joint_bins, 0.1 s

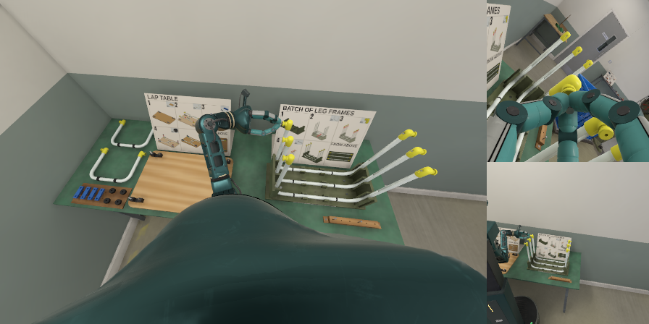R joints -5 24 104 -71 -87 124, 466 -207 348, -33 -95 0, -89 31 35, 0, tips 0 -6 152, 7 4 152, -6 4 152. Torso joints 601. Base. Camera 95 -13 779, 48 -10 -87, -20 -98 0

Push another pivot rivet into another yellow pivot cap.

129 127 129 128 128 127 1 128 128 128 128 128 128 128 128 128 128 128 128 128
